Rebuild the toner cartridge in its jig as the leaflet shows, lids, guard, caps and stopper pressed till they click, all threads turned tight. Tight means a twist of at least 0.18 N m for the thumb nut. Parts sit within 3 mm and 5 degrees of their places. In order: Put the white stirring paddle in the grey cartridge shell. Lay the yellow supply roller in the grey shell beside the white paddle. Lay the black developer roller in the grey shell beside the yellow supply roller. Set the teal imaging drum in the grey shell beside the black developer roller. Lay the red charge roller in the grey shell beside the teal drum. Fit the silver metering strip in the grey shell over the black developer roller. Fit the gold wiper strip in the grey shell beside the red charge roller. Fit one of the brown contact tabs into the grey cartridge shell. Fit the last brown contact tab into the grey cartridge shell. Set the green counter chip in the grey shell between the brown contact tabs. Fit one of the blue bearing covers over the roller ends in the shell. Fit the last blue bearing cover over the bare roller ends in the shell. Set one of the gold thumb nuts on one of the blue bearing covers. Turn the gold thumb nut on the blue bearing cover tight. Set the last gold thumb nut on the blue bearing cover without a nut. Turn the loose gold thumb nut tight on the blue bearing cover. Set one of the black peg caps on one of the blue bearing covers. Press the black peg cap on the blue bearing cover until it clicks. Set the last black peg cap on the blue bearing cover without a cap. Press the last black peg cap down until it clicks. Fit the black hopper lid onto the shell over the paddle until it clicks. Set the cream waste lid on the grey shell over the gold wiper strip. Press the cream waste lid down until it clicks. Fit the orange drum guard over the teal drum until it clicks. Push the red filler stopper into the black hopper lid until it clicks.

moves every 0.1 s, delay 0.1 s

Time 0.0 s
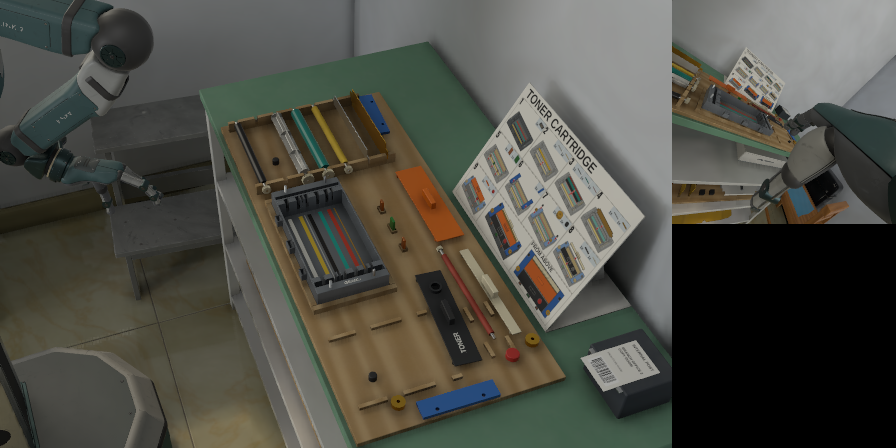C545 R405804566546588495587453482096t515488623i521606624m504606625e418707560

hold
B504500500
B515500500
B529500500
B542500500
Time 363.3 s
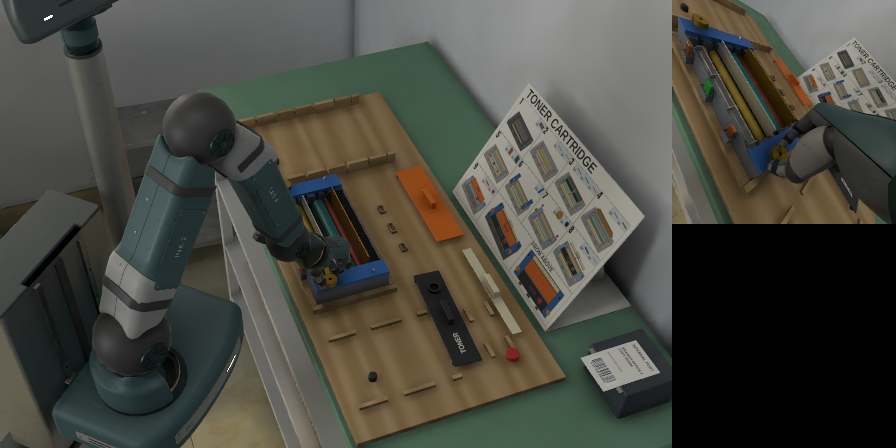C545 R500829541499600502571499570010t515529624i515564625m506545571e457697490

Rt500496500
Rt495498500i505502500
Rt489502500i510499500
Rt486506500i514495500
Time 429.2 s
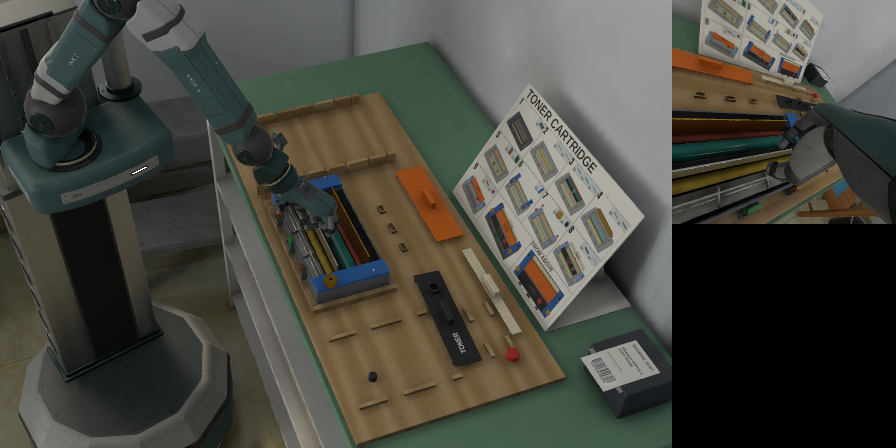C545 R495823565504599510591500458015t515526624i515568626m506544575e415700584

R515501447497505500500
R516501448497505500500
R516501448498505501500
R516501448498504501500
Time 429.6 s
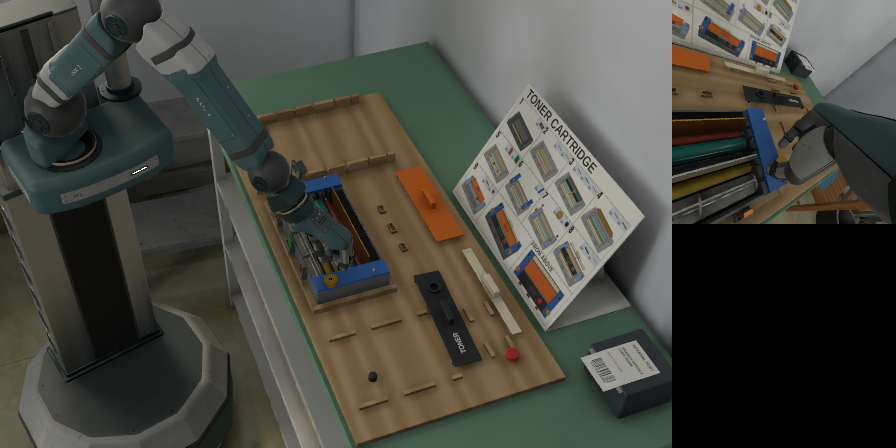C545 R503823543504600507587500450015t515526624i515568626m506544575e420706575

R516501448497504501500
R516501449497503501500
R516501449498503501500
R516501449498503501500
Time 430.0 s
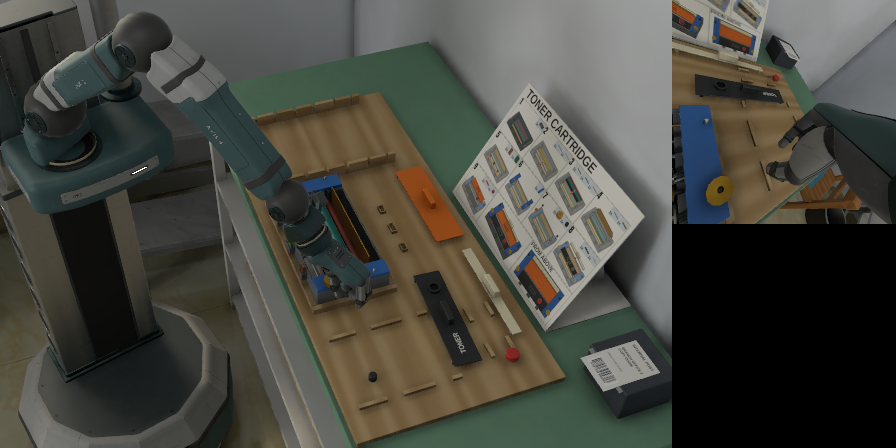C545 R510824522502600504584501446015t515526624i515568626m506544575e424714565

R516502450498503501500
R515506453498502500500
R512512460498501500500
R507517476
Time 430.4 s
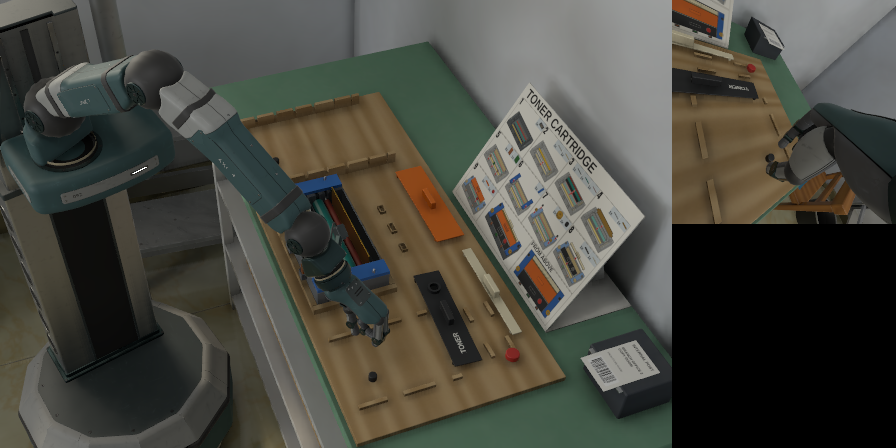C545 R517825501499600502582501442015t515526624i515568626m506544575e429727556

R502518491499500500500
R500511499
hold
R499501500
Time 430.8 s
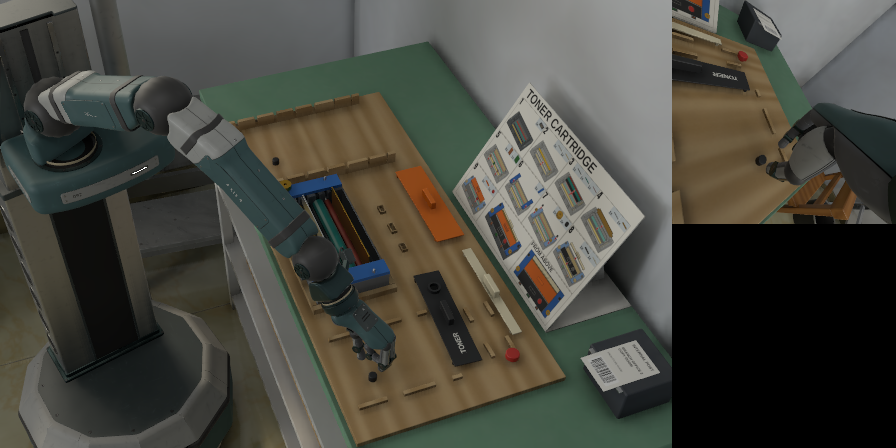C545 R519832494499600501581501442015t515526624i515568626m506544575e432735552

hold
R500502500
R502511501500500499500
R503521501
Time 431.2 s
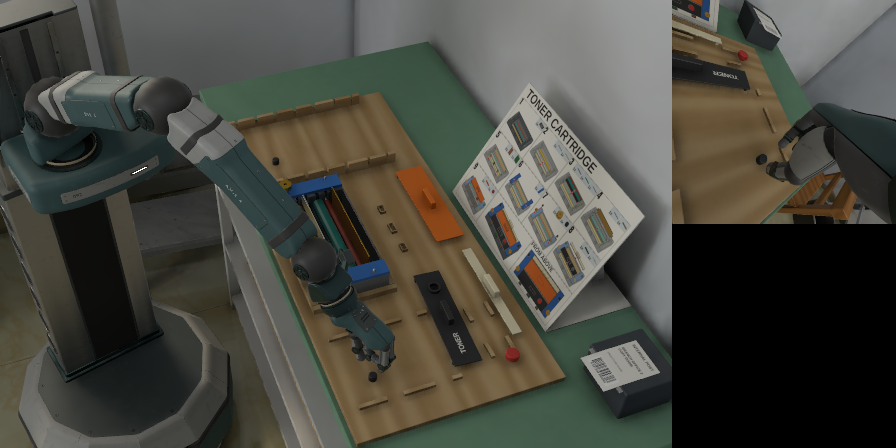C545 R519832494499600500581501442015t515526624i515568626m506544575e432735552

R502522500500500499500
R500517500t500506500i500495500
R499511500
R500507500t500506500i500494500
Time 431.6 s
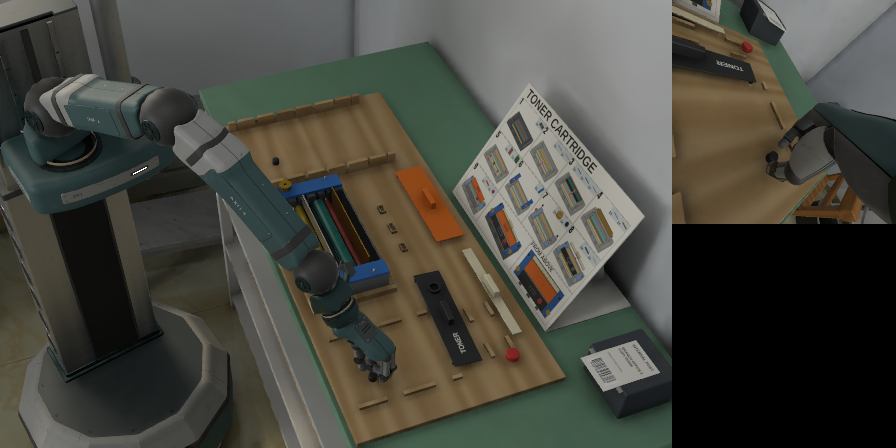C545 R520841494500600500581500442013t515527624i515567626m506544575e434740551

R500504500t500505500i500494500
Rt500504500i500494500
Rt501500500i500498500
R500500500t501504499i501495498m500500499
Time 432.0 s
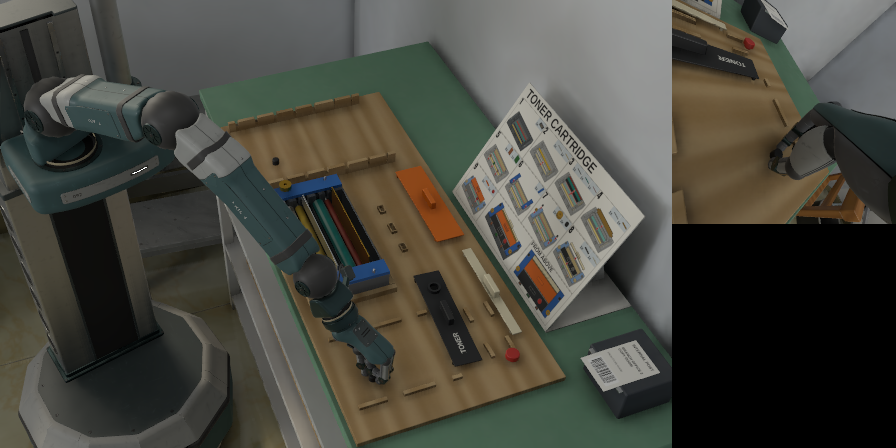C545 R520843495500600500581500442004t515533625i515561626m506544575e434741551

Rt501508497i502491496m500500497
Rt501511496i502489496
Ri501491497m500500497
Rt501511497m500500497
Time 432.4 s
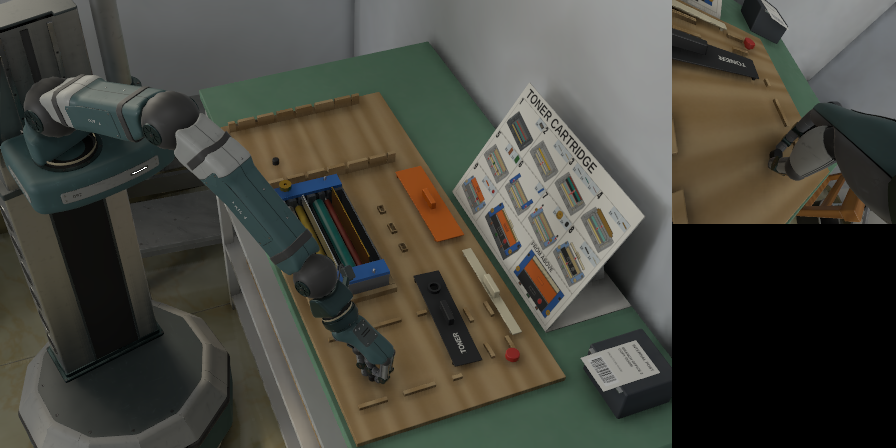C545 R520843495500600500581500442003t515533624i516559625m506544572e434741551

Ri501491497m500500497
Rm500500497
hold
Rm500500497
R500499500
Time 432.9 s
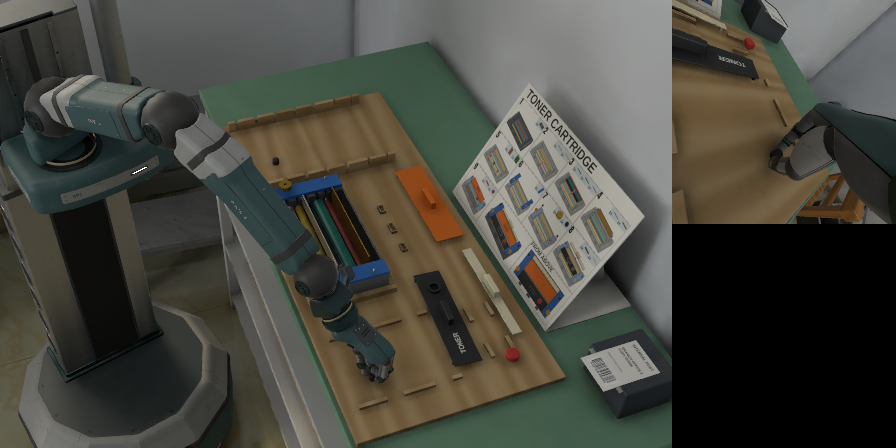C545 R520843495500600500581500442003t515533624i516559625m506544568e434741551

R500495500m500500497
R500490501
R500487506500499500500m500500497
R500485514500498500500
